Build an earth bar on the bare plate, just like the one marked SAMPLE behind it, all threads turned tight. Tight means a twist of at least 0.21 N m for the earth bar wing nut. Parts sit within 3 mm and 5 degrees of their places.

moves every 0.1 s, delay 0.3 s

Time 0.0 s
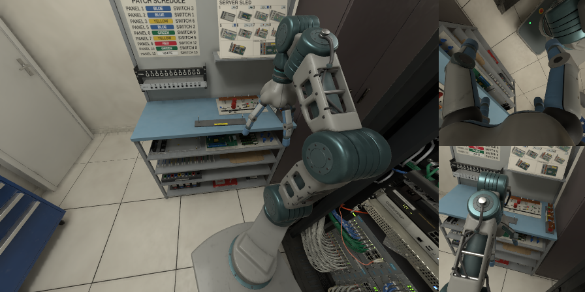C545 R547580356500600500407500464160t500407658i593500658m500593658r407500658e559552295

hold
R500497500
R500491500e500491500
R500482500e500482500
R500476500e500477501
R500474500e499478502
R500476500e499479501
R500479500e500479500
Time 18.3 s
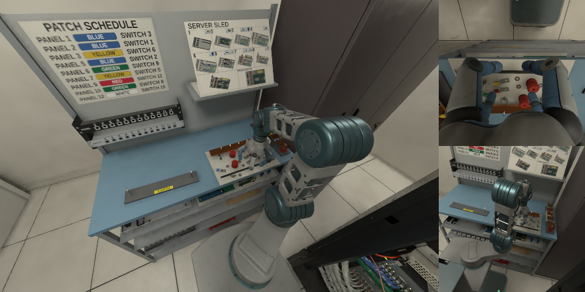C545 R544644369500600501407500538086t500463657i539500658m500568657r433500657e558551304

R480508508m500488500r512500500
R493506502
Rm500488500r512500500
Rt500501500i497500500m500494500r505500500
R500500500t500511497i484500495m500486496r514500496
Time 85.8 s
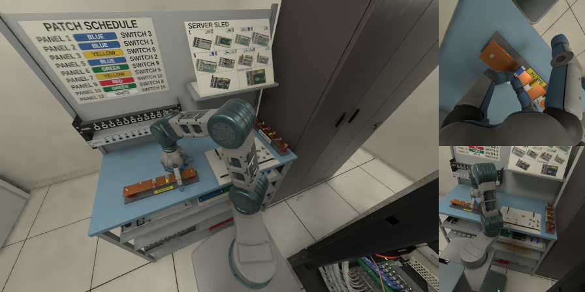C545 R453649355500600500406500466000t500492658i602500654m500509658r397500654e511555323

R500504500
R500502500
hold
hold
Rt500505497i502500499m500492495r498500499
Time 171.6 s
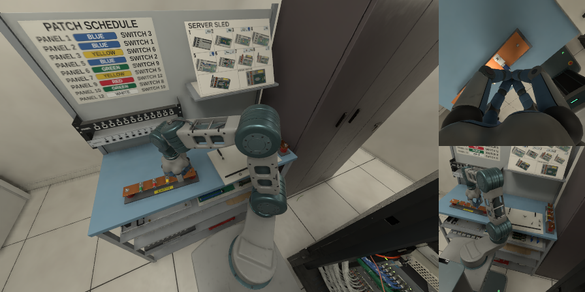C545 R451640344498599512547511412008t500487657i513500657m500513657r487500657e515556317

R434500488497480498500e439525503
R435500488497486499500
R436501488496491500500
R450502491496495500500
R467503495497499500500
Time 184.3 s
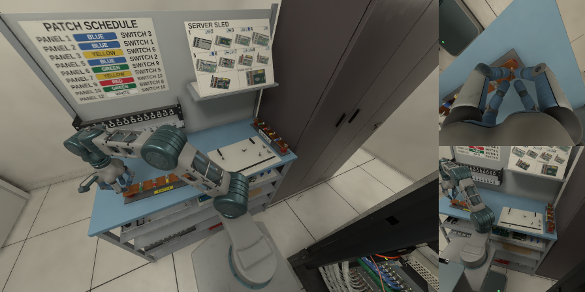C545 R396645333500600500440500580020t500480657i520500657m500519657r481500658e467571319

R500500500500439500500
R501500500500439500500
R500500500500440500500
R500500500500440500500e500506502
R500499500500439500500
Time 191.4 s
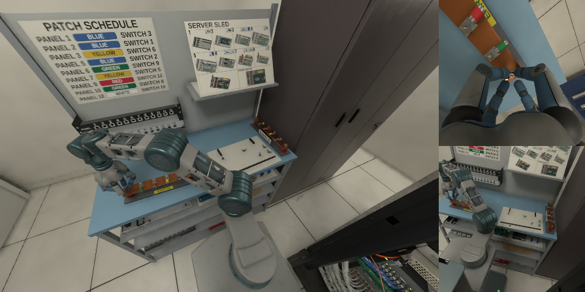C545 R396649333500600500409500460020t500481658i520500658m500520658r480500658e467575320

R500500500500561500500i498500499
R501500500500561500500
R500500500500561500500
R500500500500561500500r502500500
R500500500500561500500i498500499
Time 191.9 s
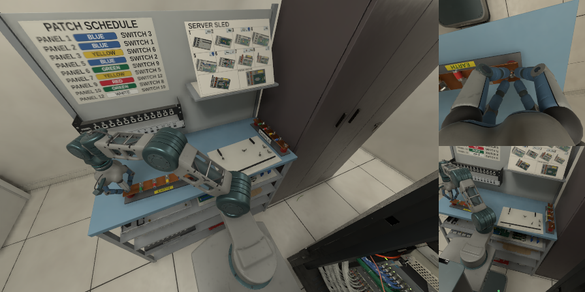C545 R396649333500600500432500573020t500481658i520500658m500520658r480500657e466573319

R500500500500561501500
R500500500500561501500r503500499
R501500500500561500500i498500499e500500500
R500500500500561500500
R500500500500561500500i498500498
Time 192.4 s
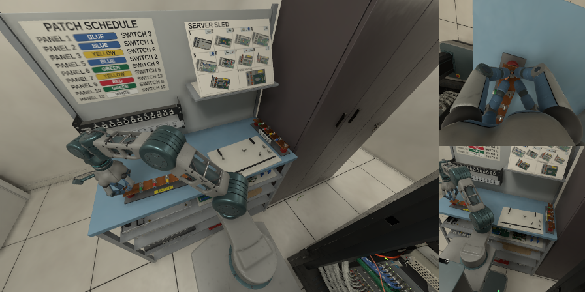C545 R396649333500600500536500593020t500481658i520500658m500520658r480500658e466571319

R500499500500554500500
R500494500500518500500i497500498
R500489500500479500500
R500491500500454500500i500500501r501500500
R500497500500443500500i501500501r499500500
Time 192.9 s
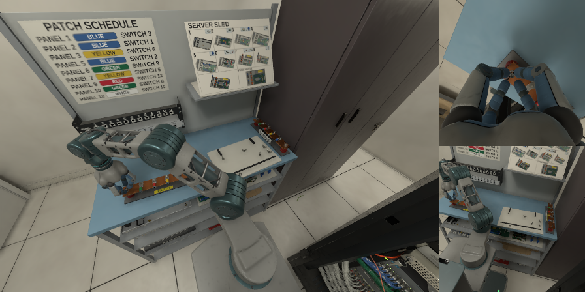C545 R396648333500600500597500523020t500481658i520500657m500520658r481500658e466570318

R500500500500440500500r498500500
R501500500500439500500i501500501e502506503
R501500500500439500500
R500500501500439500500
R499500500500439500500
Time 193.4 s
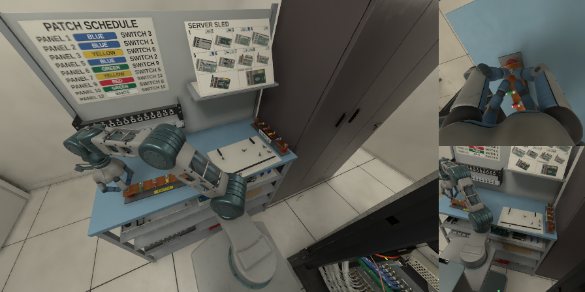C545 R396645333500600500546500589020t500481658i519500657m500520658r481500657e466571319

R500500499500439500500
R501500500500439500500
R500500501500439500500
R500500500500439500500e500506503
R500500500500439500500
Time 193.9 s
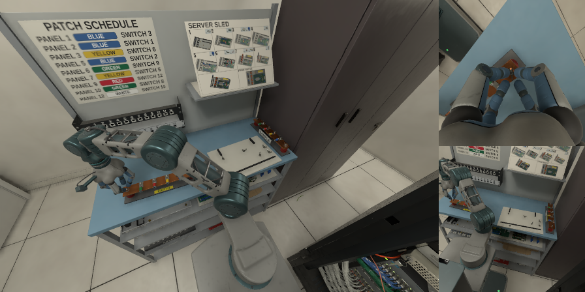C545 R396645333500600500449500586020t500481658i520500658m500520658r481500657e467572319

R501500500500439500500
R500500500500439500500
R500500500500440500500
R500500500500440500500
R500500499500439500500
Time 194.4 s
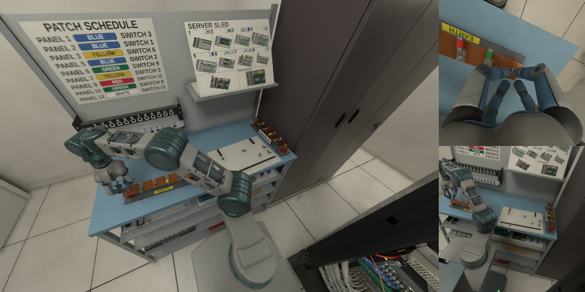C545 R396646333500600500400500491020t500481658i520500658m500520658r481500657e467574320

R500500499500439500500
R500500500500439500500e500506501
R500501501501442500500
R500506500501457500500
R500510500500478500500
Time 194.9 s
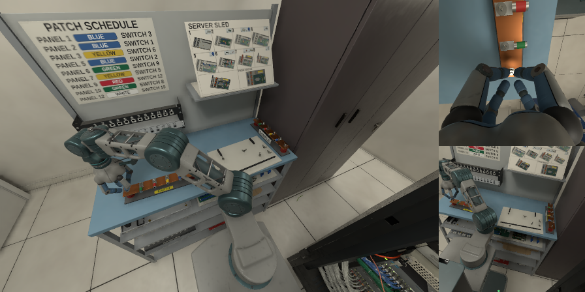C545 R396646333500600499464499407020t500481658i520500658m500520658r481500657e467575321

R500509500500513500500
R500503500500543500500
R501500500500558500500
R500501500500561500500e501499500
R500501500500561500500
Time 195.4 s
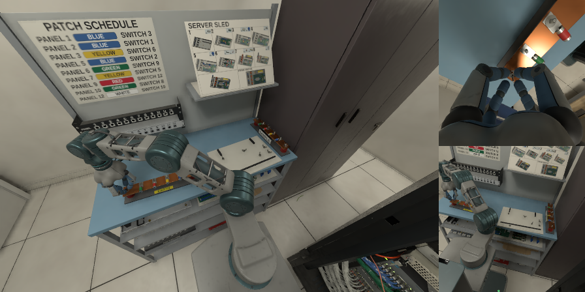C545 R396649333500600500516500401020t500481657i520500658m500520658r481500657e467577320

R500500500500561500500
R500501500500561500500
R500500500500561500500t500499500
R500500500500561500500t500500499e500500500
R500501500500561500500
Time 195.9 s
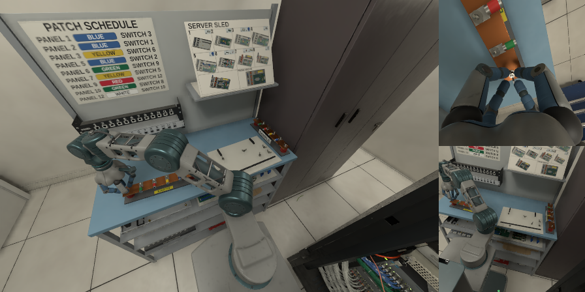C545 R396649333500600500420500440020t500481658i520500658m500520658r481500657e467575320

R501500500500561500500m500499500
R500500500500561500500m500499499
R500500500500561500500t500500501
R500500500500561500500m500498499
R500500500500561501500i498500499
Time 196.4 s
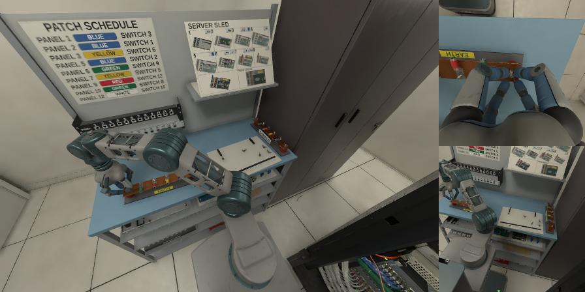C545 R396649333500600500411500546021t500480657i520500658m500520658r481500657e466574320

R500501500500561501500t500503498i493500497m500493497r505500498e501499500
R500500500500561500500
R500500500500561500500i495500498m500494498
R500500500500561500500m500497499r501500500
R501500500500561500500t500501500m500497499r501500500
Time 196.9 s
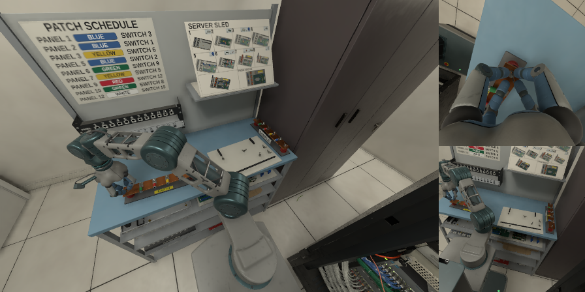C545 R396649333500600500503500600020t500480657i518500657m500520657r481500657e466572319

R501501500500561500500i501500500m500498499
R500499500500554500500e500499500
R500494499500519500500
R500489500500483500500i502500500m500501500r499500500
R500491500500478500500t500498501i505500502m500505502r495500502
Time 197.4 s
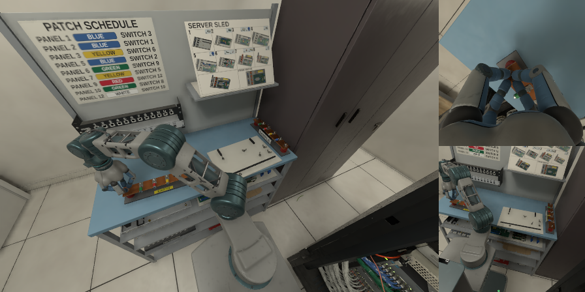C545 R396649333500600500591500540014t500482656i513500655m500515656r485500655e466570318

hold
Ri504500502
R500500500
R500499500500496500500t500504501i496500501m500496501r504500501
R500500500500475500500m500496500r504500500
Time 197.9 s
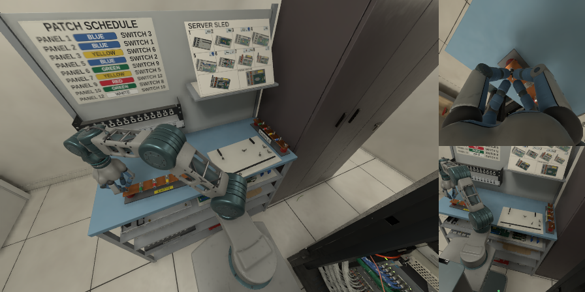C545 R396646333500600500592500540018t500481657i517500656m500518657r482500657e466570318

R500500500500453500500t500505500i495500500m500495500r505500500
R500500500500442500500t500506500i494500500m500494500r506500500
R500499500500440500500t500506500i494500500
R500500500500440500500t500506500i495500500m500495500r505500500e502505502
R500500500500440500500t500506499i494500499m500494499r506500499
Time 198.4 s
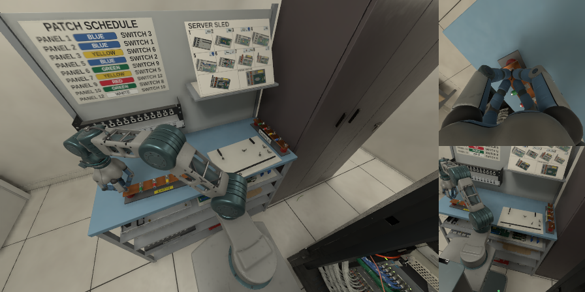C545 R396646333500600500565500576011t500485658i515500658m500515657r485500657e466571318

R501500501499440500500t500506499i494500499m500493499r507500499
R500500500499439500500t500505498i494500498m500495498r505500498
R500500500500439500500t500507497i491500496m500492496r508500496
R500500499500440500500t500508496i490500495r509500495
R500500499500440500500m500492496e502505501
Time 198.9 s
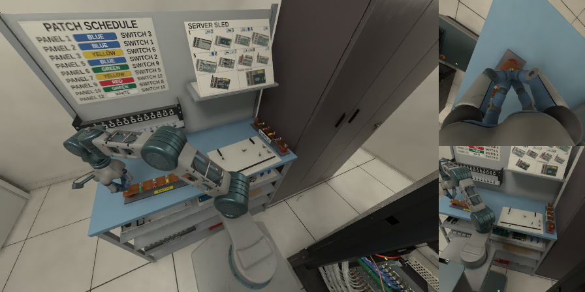C545 R396646333500600500471500596003t500489659i511500659m500512659r488500659e466572319

R500500500500440500500r508500496
R501500501500440500500t500507496i491500495
R500499500500439500500
R500500500500439500500t500506497i492500496r507500496
R500500500500440500500t500506497e500505501
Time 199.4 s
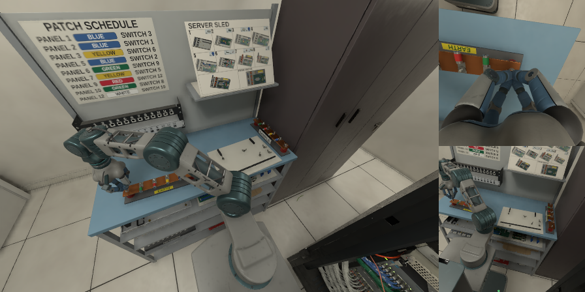C545 R396646333500600500401500516002t500490659i511500659m500511659r489500659e467574320

R500500500500440500500
R500500500500440500500m500493496
R500500500500440500500i493500496
R500500500500440500500
R500500500500439500500t500505497
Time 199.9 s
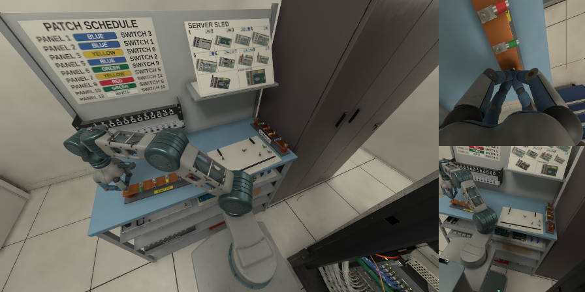C545 R396645333500600500451500413002t500490659i511500659m500511659r489500658e467575320

R500500500500443500500r506500497
R500505500500464500500
R501509500e502505501
R501511500e502505501
R500509500500504501500i494500496e502503501
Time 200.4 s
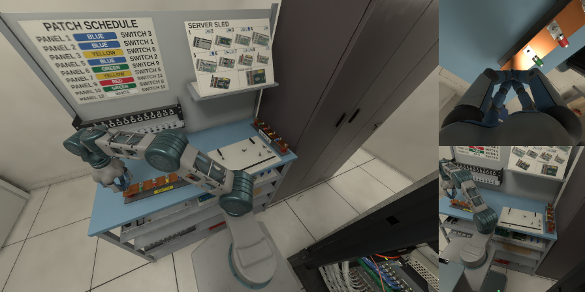C545 R396645333501600500545500411002t500490659i511500659m500511658r489500658e467576321

R500507500500523500500t500507496i490500495m500491495r509500495e500503501
R500506500500545500500t500512493i482500490m500483490r517500490
R500506500500556499500t500516491i476500486m500477486r523500486
R500505500500558499500t500516491
R500505500500558499500
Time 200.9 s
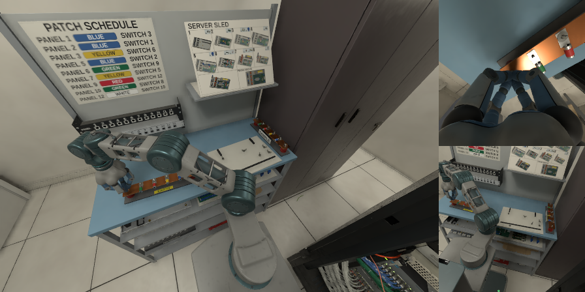C545 R396649334500600500544500410000t500491658i511500658m500510658r489500658e467578321

R500505500500559500500i476500486
R500505500499559500500
R500505500499558500500t500516492r523500487
R500505500500558499500r523500486e499501499
R500505500500559499500t500516491e498501499
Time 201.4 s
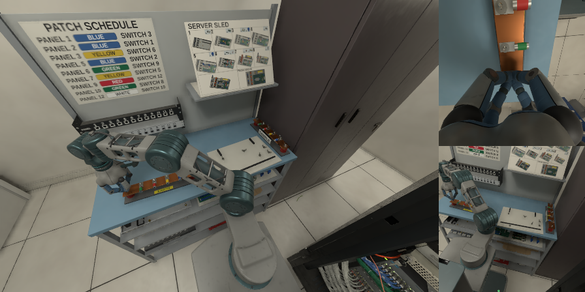C545 R396649333500600501445500416000t500492657i510500658m500509657r491500657e467576320

R500506500499559499500i475500485e500501501
R500506500499558500500e500499501
R500506500500558500500e499498499
R500506500500559499500e499499499
R500506500499559499500e498501501
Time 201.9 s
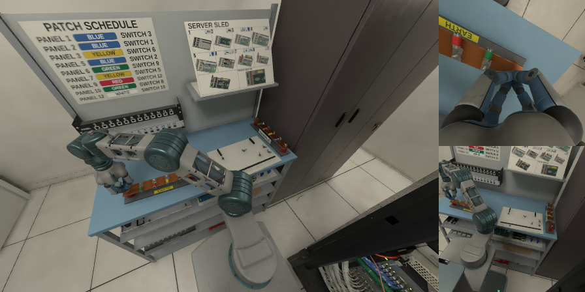C545 R396649333500600500400500506000t500492658i510500658m500509657r491500658e467575320

R501506500499559499500
R501506500500559499500
R501506500500555499500
R501506499500536500500
hold
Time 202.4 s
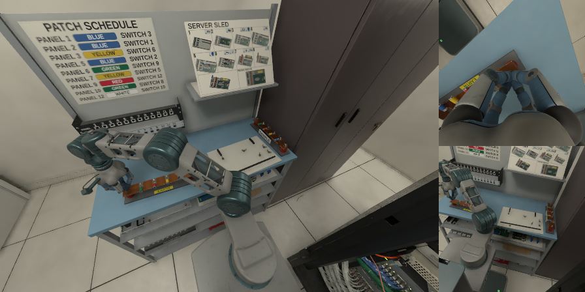C545 R396649333500600500456500590000t500492658i510500658m500509657r491500658e466574320

hold
hold
R501501499499500499500
R501495499499498499500
R500487499500498499500
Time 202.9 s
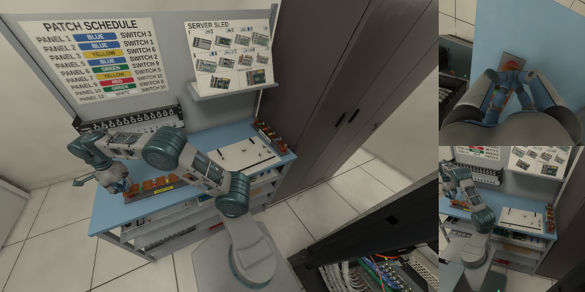C545 R396649334499600501506500600000t500492658i510500658m500509657r490500658e466573319

R500481500
R500486500
hold
hold
R501500500
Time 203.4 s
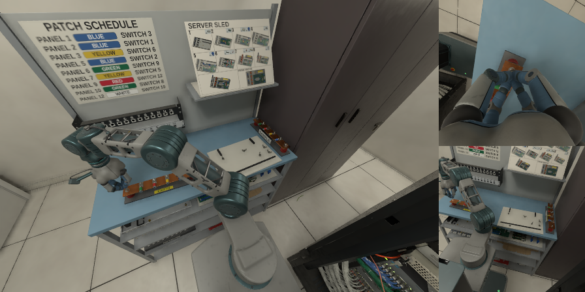C545 R396643333500600500503500600000t500492658i510500659m500509657r490500658e467572319

Rt500514492i481500489m500480488r519500489
Rt500503499i495500497m500492496r504500498
Rt500477507i534500507m500526508r464500508
Rt500437506i583500499m500562507r414500499
Rt500424500i606500481m500575502r398500485
Rt500438493i585500474r421500478
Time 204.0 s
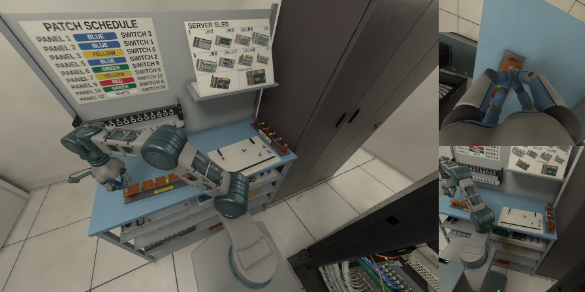C545 R397643333500600500503500600000t500491658i511500659m500509658r489500659e467571319

Rt500468492m500532494r454500475
Rt500487495m500519493r479500484
Rt500496498i508500493
R501499500t500505499m500501497
R508495502t500512500m500491499r498500498
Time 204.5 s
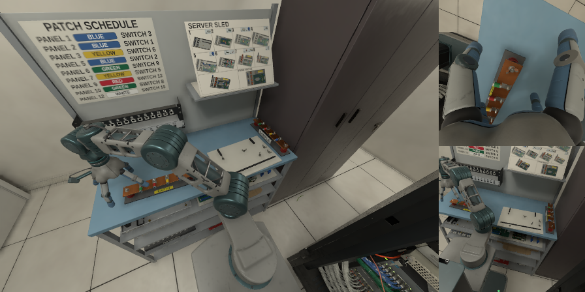C545 R397643333500600500503500600153t500411659i616500645m500582662r387500647e467571319

R519492504t500512500m500489500
R539493509500502500500t500511500m500489500
R556497512500505500500t500511500m500490500
R566499515499509500500t500511500m500490500
R567500515499512500500t500511500m500490500
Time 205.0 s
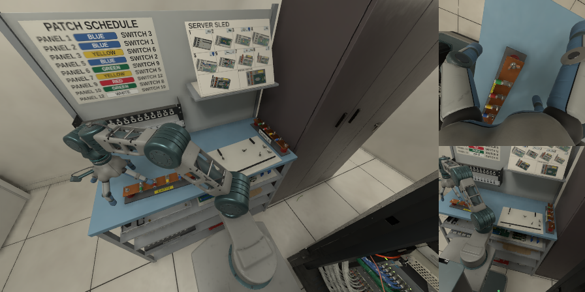C545 R400641334500600500503500600147t500417658i624500638m500584658r377500639e471569319

R566500514500515499500t500511500m500490500
R567500514500518499500t500511500m500490500e557488500
R567499515499521499500t500511500m500490500
R567499515499523500500t500511500m500490500
R565500515499524500500t500512500m500489500
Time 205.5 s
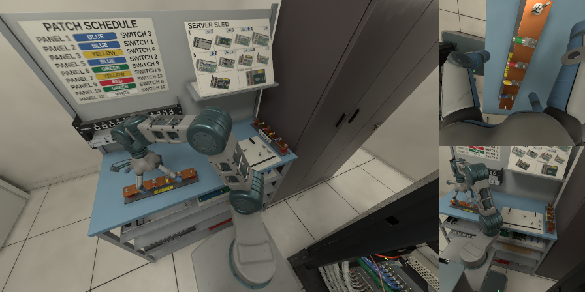C545 R433640341499600501521500598117t500434658i624500638m500569658r376500639e500558321

R566500515500524499500t500512500m500489500
R567500515500523499500t500512500m500488500
R566500514499523499500t500513499m500488499
R566500515499522499500t500513499m500487499
R566500515500520499500t500513500m500487500
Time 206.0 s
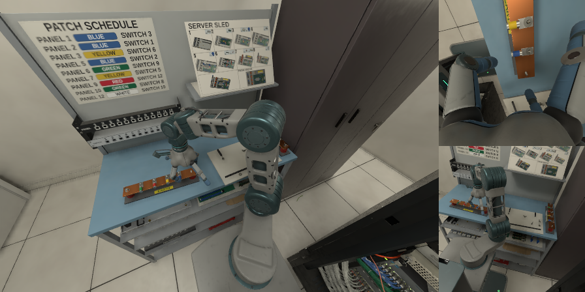C545 R472641350499600500562500578081t500453658i624500638m500553658r376500639e535552316

R566499515500516499500t500512500m500488500
R566499515500514499500t500511500m500488500
R566500515500510499500t500512500m500487500
R562502513500506499500t500507500m500487500
R545509509500503499500t500505500m500488500
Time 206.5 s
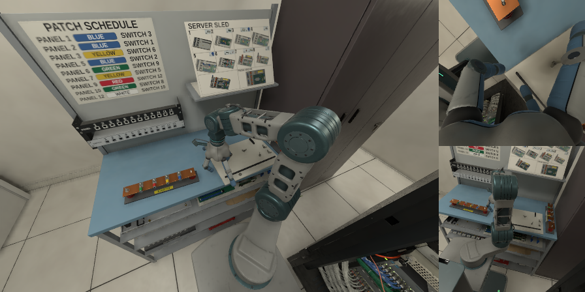C545 R504640358499600500585501553048t500470658i624500638m500537658r376500639e551551308

R524515506t500503499i500500501m500495498
R509512503t500512495i498500502m500486493r502500502
Rt500503499i500500501m500495498r500500499
Rt500507496i496500504m500486494r502500502
Rt500509494i493500506m500482490r505500504
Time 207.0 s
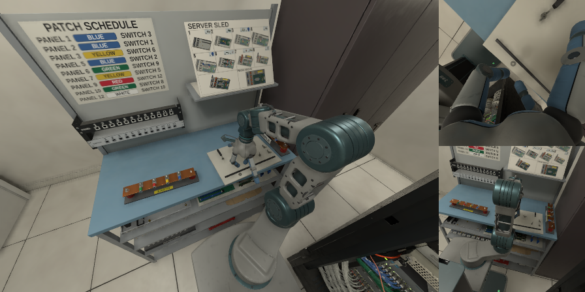C545 R531645363500600500590500544019t500482657i624500638m500520657r376500639e558551303

Rt500497502i501500499m500504503r499500499
Rt500500501i501500499m500501501r501500500
Rt500492505i505500495m500510507r496500496
Rt500499501i501500499m500500501r499500499
Rt500495502i502500498m500506503r498500498
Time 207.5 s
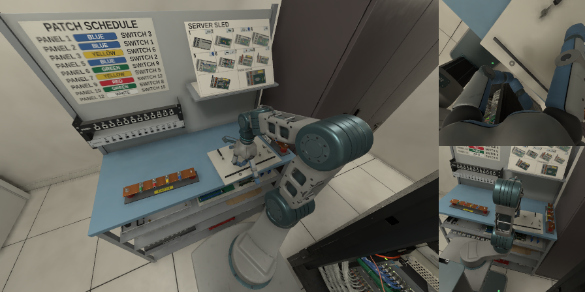C545 R531645363500600500590500544000t500491653i619500642m500507651r380500642e558551303

Rm500503502
R500503500r499500499
R499517501t500499501
R499532501
R499536501
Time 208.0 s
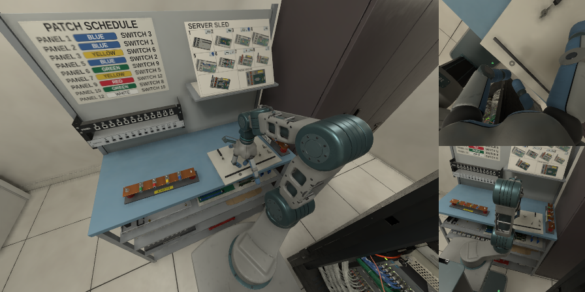C545 R531645363500600500590500544011t500484657i623500638m500515656r377500638e558551303

R500530500
R500522499e498504512
R500515500
R501509500
R500505500
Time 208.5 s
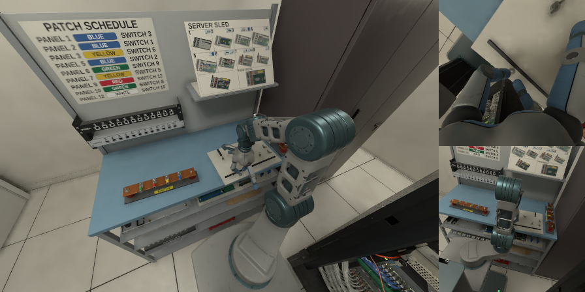C545 R531659364500600500590500544014t500483658i624500638m500516658r376500638e555552310

R500503500
hold
hold
Rt500505500m500495500
hold
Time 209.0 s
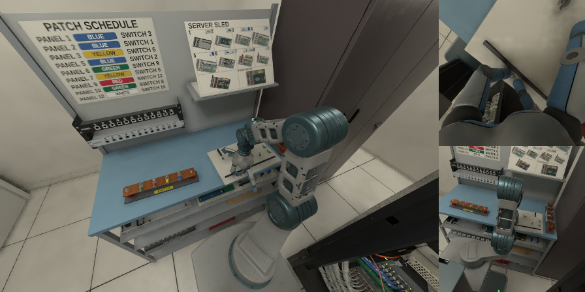C545 R531663364500600500590500544014t500484658i624500638m500516658r376500638e554552313

Rt500506500m500494500
Rt500506500m500494500
Rt500506500m500494500
R498502499m500493499
Rt500503498i499500501m500493496r501500501
Rt500505497i495500504m500488494r503500503
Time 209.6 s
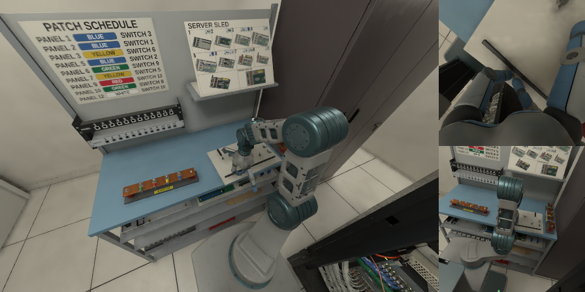C545 R531663364501600501590499543003t500491658i624500638m500513659r376500638e554552313

Rt500505497i493500506r505500505
Rr507500506
Ri493500505r507500505
R499500499i493500505r507500505
R499497499i493500505r507500505
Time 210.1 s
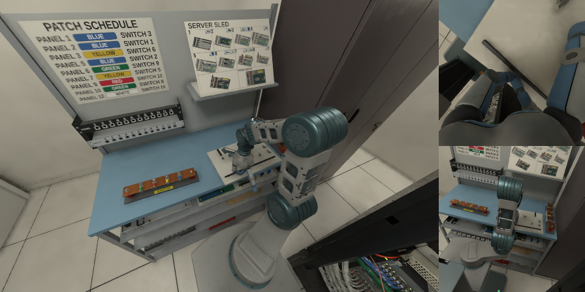C545 R531663364501600500590499543000t500494657i621500641m500510658r378500640e554552313

R498485499i495500504r507500504
R498465500i495500504r506500504
R486453499500502500500i494500504r506500504
R466452498500507500500
R445463498499513500500r504500503
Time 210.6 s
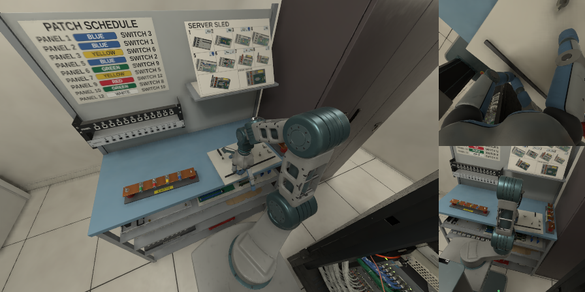C545 R531659364500600500590500544000t500494657i611500648m500510658r390500648e556552308

R432480497499520500500i498500501
R426493496499524500500
R424498495500524500500
R424500495500521500500
R425501495500516500500
